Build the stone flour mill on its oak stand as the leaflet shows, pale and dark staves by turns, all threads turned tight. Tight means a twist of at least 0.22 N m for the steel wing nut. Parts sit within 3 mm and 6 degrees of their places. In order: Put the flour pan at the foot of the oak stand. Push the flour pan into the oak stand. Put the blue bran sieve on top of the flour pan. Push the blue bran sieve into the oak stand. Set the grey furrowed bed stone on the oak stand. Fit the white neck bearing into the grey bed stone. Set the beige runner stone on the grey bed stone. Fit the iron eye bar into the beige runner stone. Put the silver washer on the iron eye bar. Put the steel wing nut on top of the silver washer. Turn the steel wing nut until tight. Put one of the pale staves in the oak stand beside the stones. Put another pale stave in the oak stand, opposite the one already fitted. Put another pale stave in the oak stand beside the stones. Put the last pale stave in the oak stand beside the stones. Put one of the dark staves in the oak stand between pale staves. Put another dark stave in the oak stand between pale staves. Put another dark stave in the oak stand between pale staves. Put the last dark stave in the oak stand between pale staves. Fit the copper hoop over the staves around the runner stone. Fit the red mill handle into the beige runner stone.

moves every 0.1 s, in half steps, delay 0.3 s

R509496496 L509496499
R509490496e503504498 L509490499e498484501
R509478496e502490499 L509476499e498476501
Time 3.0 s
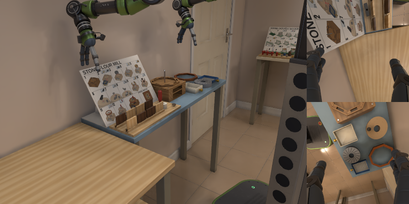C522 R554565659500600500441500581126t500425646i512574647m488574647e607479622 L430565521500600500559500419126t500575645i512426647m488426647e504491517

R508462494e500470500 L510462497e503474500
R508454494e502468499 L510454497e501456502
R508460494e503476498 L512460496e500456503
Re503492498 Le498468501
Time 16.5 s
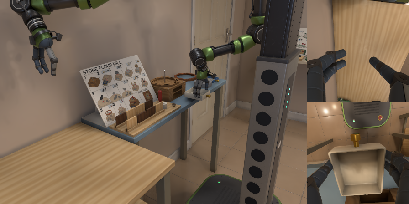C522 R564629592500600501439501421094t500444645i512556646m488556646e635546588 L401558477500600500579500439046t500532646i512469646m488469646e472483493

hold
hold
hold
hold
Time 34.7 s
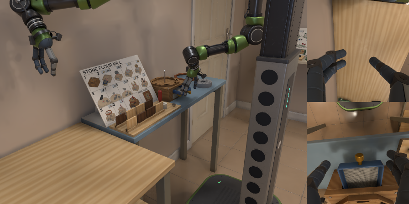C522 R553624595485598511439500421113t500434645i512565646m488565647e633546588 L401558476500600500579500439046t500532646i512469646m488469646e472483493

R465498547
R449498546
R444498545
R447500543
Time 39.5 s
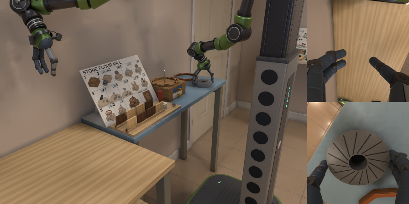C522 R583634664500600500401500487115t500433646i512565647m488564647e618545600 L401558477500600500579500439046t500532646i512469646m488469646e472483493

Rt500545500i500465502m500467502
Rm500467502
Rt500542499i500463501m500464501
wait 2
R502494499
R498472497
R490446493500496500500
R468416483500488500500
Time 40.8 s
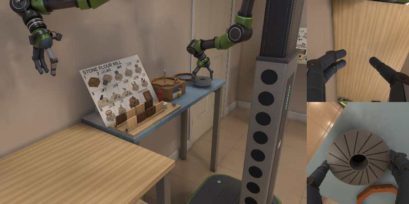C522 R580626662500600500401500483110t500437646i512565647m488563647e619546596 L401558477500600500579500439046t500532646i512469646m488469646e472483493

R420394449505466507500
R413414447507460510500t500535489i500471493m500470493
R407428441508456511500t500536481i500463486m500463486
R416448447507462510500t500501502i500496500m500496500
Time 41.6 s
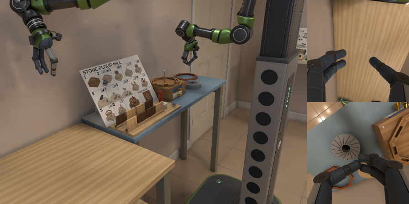C522 R553596645492600505415496448003t500492640i512512643m488513643e618546592 L401558477500600500579500439046t500532646i512469646m488469646e472483493

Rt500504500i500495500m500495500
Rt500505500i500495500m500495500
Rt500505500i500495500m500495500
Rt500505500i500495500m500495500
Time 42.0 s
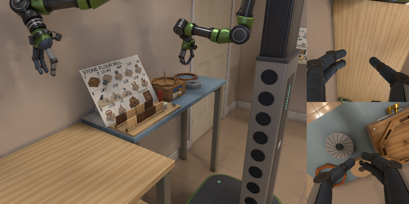C522 R551595644492600505416495446011t500486646i512514647m488515647e618546592 L401558477500600500579500439046t500532646i512469646m488469646e472483493

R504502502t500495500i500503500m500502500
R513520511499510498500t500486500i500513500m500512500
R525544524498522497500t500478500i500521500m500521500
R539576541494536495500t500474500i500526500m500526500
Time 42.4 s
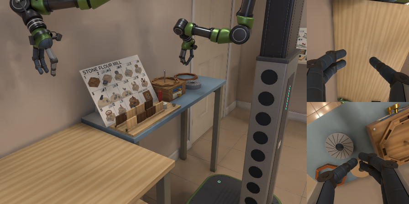C522 R551595644492600504416495446000t500492645i512508647m488509647e618546592 L401558477500600500579500439046t500532646i512469646m488469646e472483493

R550600553493548493500t500473500i500527500m500527500
R556614561491554491500t500473500i500528500m500528500
R556616561493554490500t500473500i500528500m500528500
R545604546496542491500t500474499i500526499m500527499
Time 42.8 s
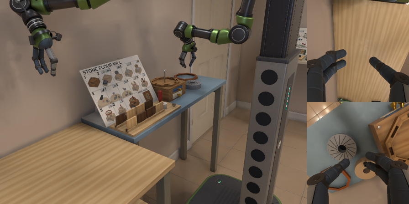C522 R555603648494600503410496457048t500466646i512532647m488532647e616545595 L401558476500600500579500439046t500532646i512469646m488469646e472483493

R530586528498526494500t500482500i500520499m500520499
R516556513t500488499i500512499
R508528504500506500500
R504508499501502502500
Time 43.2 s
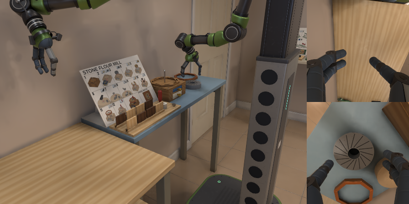C522 R563621657500600500401500483116t500433646i512566647m488567647e610544602 L401558477500600500579500439046t500532646i512469646m488469646e472483493

R503500500
hold
hold
hold
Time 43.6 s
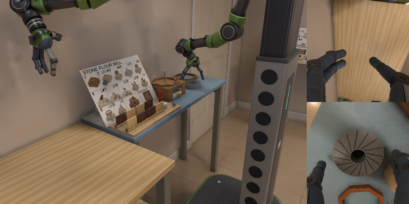C522 R564627658500600500401500487126t500424645i512574646m488574647e609543603 L401558476500600500579500439046t500532646i512469646m488469646e472483493

R503514500
R503530500
R503540500
R503538500
R503526500
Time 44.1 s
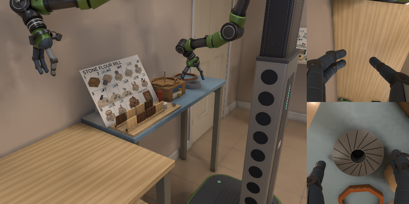C522 R564628658500600500401500487126t500424645i512574646m488574647e609543603 L401558477500600500579500439046t500532646i512469646m488469646e472483493

hold
hold
Rt500505500i500495500m500496500
Rm500495500
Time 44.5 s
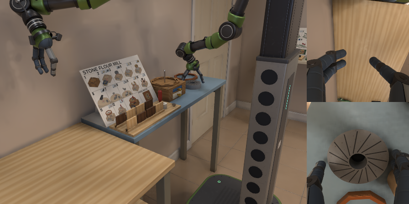C522 R564634658500600500401500487126t500424645i512574646m488574647e607542605 L401558477500600500579500439046t500532646i512469646m488469646e472483493

Rt500505500i500495500m500495500
Rt500505500i500495500m500496500
Rt500505500i500495500m500496500
Rt500505500i500496500m500496500
Rt500499500i500501500m500496500
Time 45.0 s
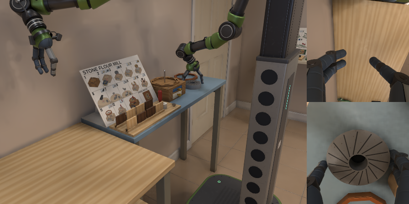C522 R564634658500600500401500487116t500433645i512566647m488566647e607542605 L401558477500600500579500439046t500532646i512469646m488469646e472483493

Rt500508502i500494501m500495501
Rt500525503i500481503m500483503
Rt500541501i500469503m500471503
Rt500544499i500466502m500466502
R502498499t500544498i500464501m500464501
Ri500463501
hold
R502496499
R503480500499500498500
R503462500
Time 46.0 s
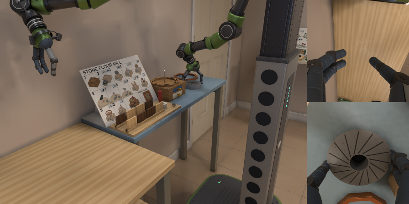C522 R564634658500600500401500487110t500437645i512565647m488565647e607542605 L401558477500600500579500439046t500532646i512469646m488469646e472483493

R501448502
R503446500
R502454499
hold
hold
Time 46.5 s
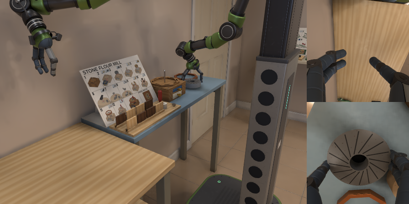C522 R564629658501600500401501487110t500437645i512565647m488565647e609543603 L401558477500600500579500439046t500532646i512469646m488469646e472483493

R503492500
hold
hold
R491468491501494502500
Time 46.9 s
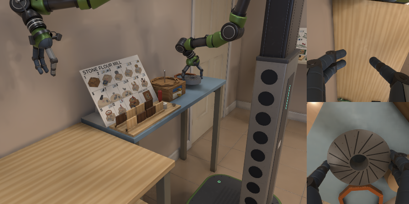C522 R564625658501600500401501487110t500437645i512565647m488565647e610543603 L401558477500600500579500439046t500532646i512469646m488469646e472483493

R476442480501486502500
R460410467503476505500
R449392460504468509500
R443380455509462513500
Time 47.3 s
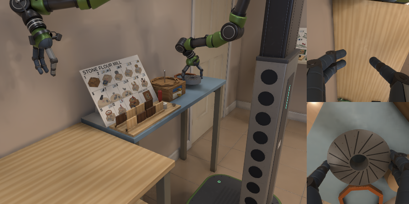C522 R563623658500600500401500486110t500437645i512565647m488565647e610544601 L401558477500600500579500439046t500532646i512469646m488469646e472483493

R441380451512456516500
R432388445513452515500
R424402438512448514500
R411422433507448507500
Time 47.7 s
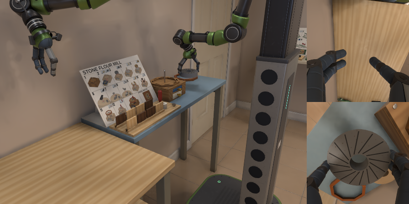C522 R554607651495600503405497468110t500437645i512565647m488565647e614545596 L401558477500600500579500439046t500532646i512469646m488469646e472483493

R401442426504450502500
R393458422499452496500
R389470420497456492500
R393482422496460488500
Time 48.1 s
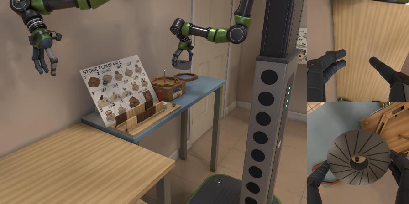C522 R541592641488599507419494442110t500437645i512565647m488565647e612545593 L401558477500600500579500439046t500532646i512469646m488469646e472483493

R401496426495466486500
R427524446496476488500
R457550467496486491500
R485570486495496493500
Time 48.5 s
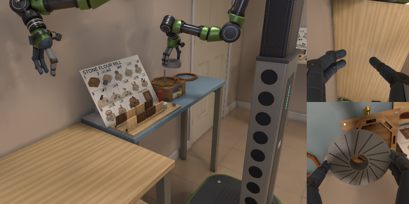C522 R523588628492600504435497424110t500437645i512565647m488565647e598542593 L401558477500600500579500439046t500532646i512469646m488469646e472483493

R498578497497502495500
R503574500498506497500
R503566500498506497500
R504542499
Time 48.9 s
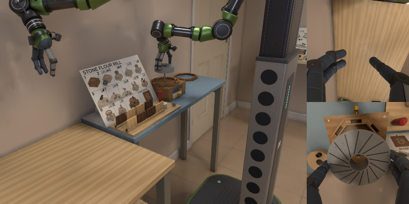C522 R515597623498600501441500419110t500437645i512565647m488565647e592539593 L401558476500600500579500439046t500532646i512469646m488469646e472484493

hold
R504500499500500500500
hold
hold
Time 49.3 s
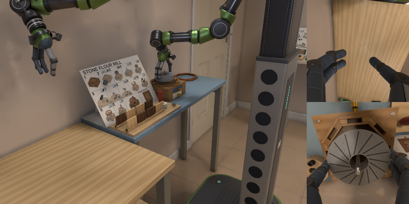C522 R515608623500600500439500421110t500437645i512565647m488565647e589538594 L401558477500600500579500439046t500532646i512469646m488469646e472483493

R503494500
hold
hold
R503504500
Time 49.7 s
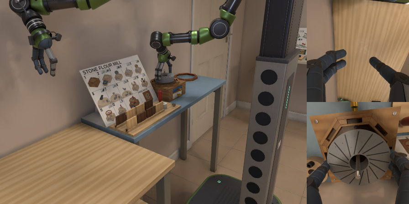C522 R515608623500600500439500421110t500437645i512565647m488565647e589538594 L401558477500600500579500439046t500532646i512469646m488469646e472483493

R504514502
R505518504
R505514504
R504508502
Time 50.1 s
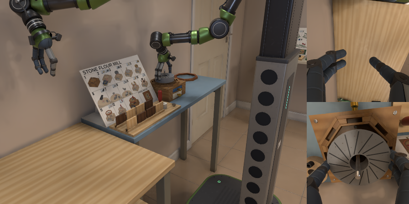C522 R515610623500600500439500420110t500437645i512565647m488565647e589538594 L401558477500600500579500439046t500532646i512469646m488469646e472483493

R504500499
hold
hold
hold
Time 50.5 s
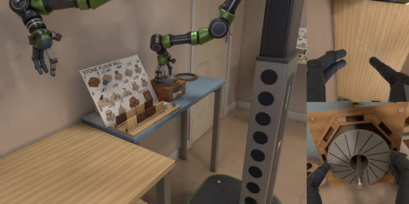C522 R515613623500600500439500421110t500437645i512565647m488565647e588537594 L401558477500600500579500439046t500532646i512469646m488469646e472483493

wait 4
R504492499498502501500 L506510530501514504500
R504498499t500532501i500472502m500472502 L505524563503530508500
R504500499t500511502i500491502m500491502 L513544604504548512500
Rt500499500i500501500m500501500 L523550629505560514500
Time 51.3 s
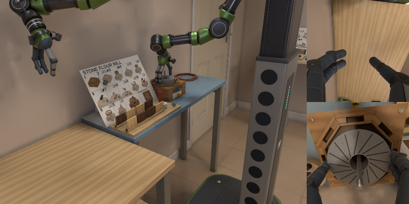C522 R515613623500600500439500421110t500437645i512565647m488565647e588537594 L401558477500600500578500438046t500532646i512469646m488469646e472485493

Rt500498500i500502500m500502500 L543554644503566510500
R503492500t500497500i500503500m500503500 L563550644503568508500
R503468500t500497500i500503500m500503500 L586544638501568504500
R508440501t500490500i500506500m500506500 L603536628501568504500
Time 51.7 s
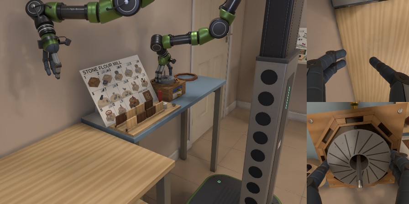C522 R515613623500600499439499421115t500435645i512567646m488567646e588537594 L403566496494600503556506418046t500532646i512469646m488469646e483506504

R540430511t500492500 L621526615498566504500
R578436523 L635516603497566502500
R616462535 L647506587495564503500
R639484544 L657496572494562502500
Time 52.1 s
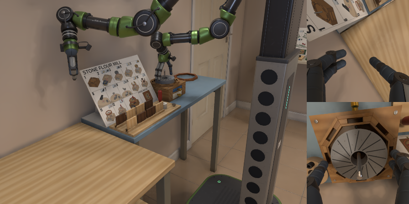C522 R516606623500600499439499421126t500426645i512574646m488574646e591539594 L417573518493600506521507402046t500532646i512469646m488469646e502525513

R649502554500500500500 L663486553494560502500
R649508561 L666478537493558500500
R644510572 L666474519492552496500
R637510582 L663478512491548494500
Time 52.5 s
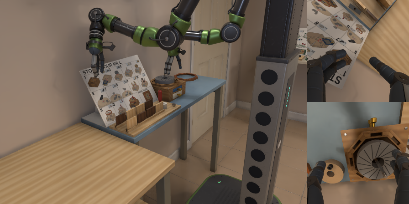C522 R536601630499600499439499421126t500425645i512575646m488574646e609544592 L442574531494600505485504401046t500532646i512469646m488469646e526539514

R628512593 L653510521491546491500
R616512604 L640548538493548490500
R604512615 L621586553496548491500
R593512618 L607608564499550496500
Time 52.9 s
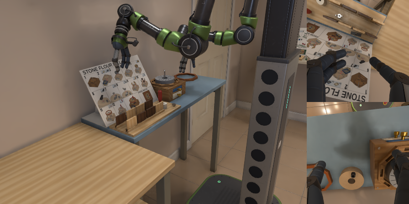C522 R559603643499600499439498421126t500425645i512575646m488574646e625546589 L468571534496600501458499409046t500532646i512469646m488469646e547545508

R575510606 L598618568500550497500
R557506584 L594622570502550499500
R534502552 L594622570502550499500
R517500524 L594622570502550499500
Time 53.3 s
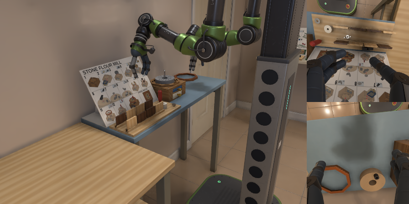C522 R575605661499600498439498421126t500425645i512575646m488574646e626547588 L487586544500600499434499425046t500532646i512469646m488469646e560547500

L594622570502550499500
L588620565502548499500
L568608550504536499500
L543590533504524499500
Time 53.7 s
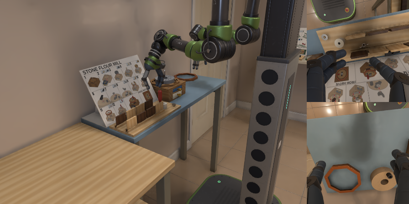C522 R579606668500600499439499421126t500425645i512575646m488574646e625546590 L502606556500600498416499446046t500532646i512469646m488469646e564546494

L522560517
hold
hold
hold
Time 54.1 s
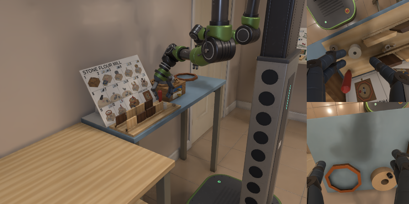C522 R579606668500600499439499421126t500425645i512575646m488574646e625546590 L511622563500600499408500461046t500532646i512469646m488469646e563546494

hold
hold
hold
R499500498
hold
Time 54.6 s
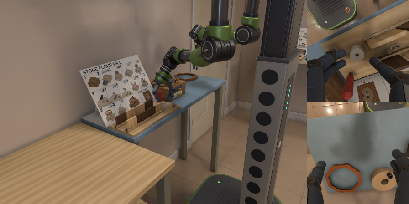C522 R579606668500600499439499421126t500425645i512575646m488574646e625546590 L511624563500600500408500462046t500532646i512469646m488469646e563546494

L500498497
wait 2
L502514499
L501530502
L501540502
L501538502t500496500i500504500m500504500
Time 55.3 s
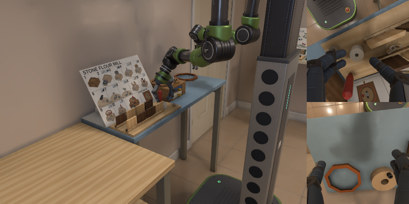C522 R579606668500600499439499421126t500425645i512575646m488574646e625546590 L511624563500600500408500462046t500532646i512469646m488469646e563546494

L502526499t500495500i500505500m500505500
Lt500495500
Lt500495500i500505500m500505500
Lt500495500i500505500m500505500
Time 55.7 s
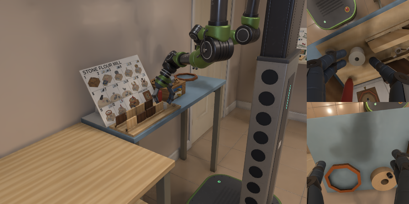C522 R578606668500600499439499421126t500425645i512575646m488574646e625546590 L511630563500600500408500462041t500529646i512472646m488472646e562546496

Lt500495500i500505500m500505500
Lt500495500i500505500m500505500
Lt500499500i500505500m500505500
Lt500497499i500502500m500502500
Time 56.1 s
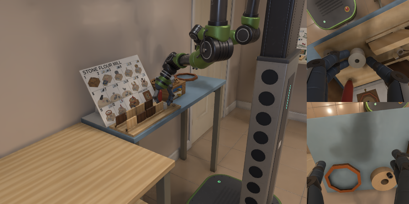C522 R579606668500600499439499421126t500425645i512575646m488574646e625546590 L511631563500600500408500462029t500523646i512477646m488477646e562546496

Lt500492497i500505498m500505498
Lt500486495i500508497m500508497
Lm500509497
L502494499t500487496i500509497
L500470500i500510497m500510497
